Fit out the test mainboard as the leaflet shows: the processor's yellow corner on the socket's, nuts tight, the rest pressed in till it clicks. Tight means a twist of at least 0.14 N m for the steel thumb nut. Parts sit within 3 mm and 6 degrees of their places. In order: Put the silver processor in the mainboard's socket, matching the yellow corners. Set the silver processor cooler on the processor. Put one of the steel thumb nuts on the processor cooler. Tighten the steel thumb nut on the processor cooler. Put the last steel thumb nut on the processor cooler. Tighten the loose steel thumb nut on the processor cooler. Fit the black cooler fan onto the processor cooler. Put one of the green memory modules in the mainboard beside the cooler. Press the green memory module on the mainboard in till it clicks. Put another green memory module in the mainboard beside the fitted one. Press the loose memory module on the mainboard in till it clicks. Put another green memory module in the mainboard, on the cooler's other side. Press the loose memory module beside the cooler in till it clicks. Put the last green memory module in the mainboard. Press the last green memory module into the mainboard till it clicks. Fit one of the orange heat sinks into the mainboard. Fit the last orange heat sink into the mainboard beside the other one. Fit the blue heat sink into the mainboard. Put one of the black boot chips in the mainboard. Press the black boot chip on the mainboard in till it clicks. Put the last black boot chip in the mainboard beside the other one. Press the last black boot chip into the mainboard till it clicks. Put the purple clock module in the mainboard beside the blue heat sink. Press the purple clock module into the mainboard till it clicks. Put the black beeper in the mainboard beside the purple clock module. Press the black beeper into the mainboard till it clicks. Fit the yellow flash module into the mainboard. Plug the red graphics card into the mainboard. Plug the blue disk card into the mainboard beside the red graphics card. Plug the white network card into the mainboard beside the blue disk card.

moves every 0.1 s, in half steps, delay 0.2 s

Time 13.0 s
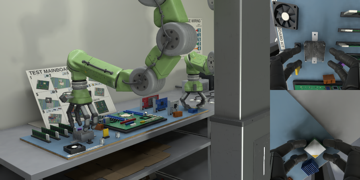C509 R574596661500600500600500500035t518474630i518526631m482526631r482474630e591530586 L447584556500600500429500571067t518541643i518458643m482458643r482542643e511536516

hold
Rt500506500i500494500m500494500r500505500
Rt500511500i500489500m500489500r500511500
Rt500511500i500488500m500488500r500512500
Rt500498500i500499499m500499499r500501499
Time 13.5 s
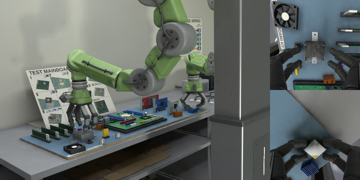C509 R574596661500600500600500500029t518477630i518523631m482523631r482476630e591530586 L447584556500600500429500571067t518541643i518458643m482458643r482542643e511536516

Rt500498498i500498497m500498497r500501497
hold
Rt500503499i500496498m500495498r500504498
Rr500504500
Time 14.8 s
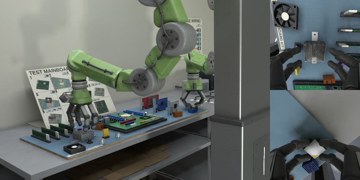C509 R574594661500600500600500500018t518482630i518516629m482517629r482482630e591529586 L447584556500600500429500571067t518541643i518458643m482458643r482542643e511536516

R437424473i500497499r500504498
R410438464
R394460457t500503499i500495498m500495498r500505498
R384480453t500504499i500494498m500494498r500506498
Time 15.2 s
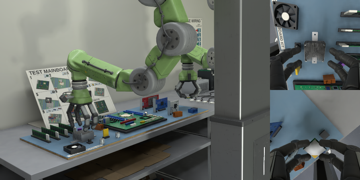C509 R565580658500600501600500500018t518482630i518516629m482517630r482482630e591525585 L447584556500600500429500571067t518541643i518458643m482458643r482542643e511536516

R382492453
R380496452r500507498
R382498450
R382500450
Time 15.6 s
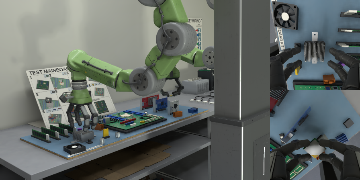C509 R541576648500600501600500500017t518482630i518516630m482516630r482483630e587524587 L447584556500600500429500571067t518541643i518458643m482458643r482542643e511536516

R379500450
R379500450
R380504452
R383514451
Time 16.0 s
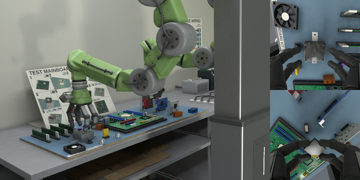C509 R516576638501600500600499500017t518483630i518516630m482517630r482483631e577525591 L447584556500600500429500571067t518541643i518458643m482458643r482542643e511536516

R390528456
R414546465
R440556476500500503500
R470552485
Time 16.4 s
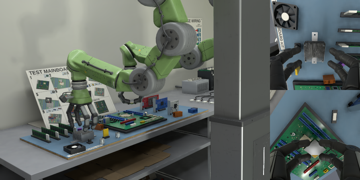C509 R493581629501600500600499500017t519483630i518516630m482517630r482483631e562524594 L447584556500600500429500571067t518541643i518458643m482458643r482542643e511536516

R489538495
R499524499
R503510500
R503504500i500495498m500495498r500505497
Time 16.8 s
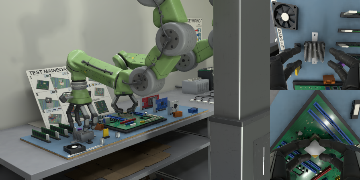C509 R486590627501600500600499500017t519483630i518516630m482517630r482483631e556526595 L447584556500600500429500571067t518541643i518458643m482458643r482542643e511536516

Rt500503499r500505498
hold
hold
R504500498499498501500
R507502498497496503500
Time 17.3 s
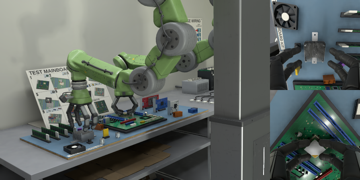C509 R486591627500600500600500500017t519483631i518516630m482517630r482483631e557527595 L447584556500600500429500571067t518541643i518458643m482458643r482542643e511536516

R506502500497498503500
R503502500
R501504499
R501508499
